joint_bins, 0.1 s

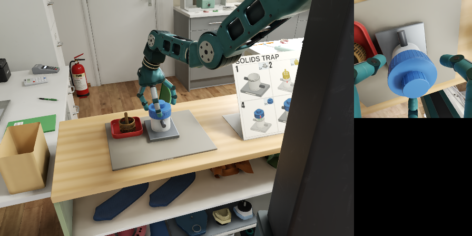R joints -39 41 49 12 -67 152, 485 339 969, -10 -21 -97, -41 -88 23, 100, tips 0 -58 152, 50 29 152, -51 29 152. Torso joints 842. Camera -411 241 1442, 86 3 -50, 3 -100 -2

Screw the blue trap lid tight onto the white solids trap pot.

128 128 135 128 122 129 174 128 128 128 128 128 128 128 128 128 128
